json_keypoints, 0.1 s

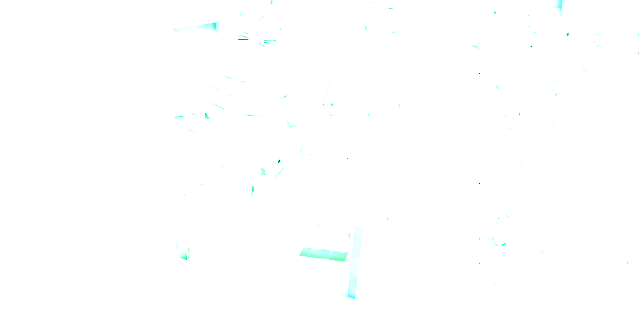R 431 -89 179, 0 0 -100, 0 -100 0, 128. L 340 329 97, 0 0 -100, -89 -45 0, 12. Base. Camera -231 837 403, 73 -58 -36, -62 -79 1
{"right": {"points": [431.7, -89.4, 299.0, 431.6, -15.4, 179.0, 431.4, -163.4, 179.0]}, "left": {"points": [340.7, 329.4, 217.1, 326.4, 322.2, 97.1, 354.5, 336.6, 97.0]}, "base": [0.0, 0.0, 0.000]}

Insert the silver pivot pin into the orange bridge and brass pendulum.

{"left": {"points": [340.6, 329.4, 214.1, 327.7, 323.0, 94.1, 353.0, 335.8, 94.1]}, "base": [-0.1, 0.0, 0.000]}
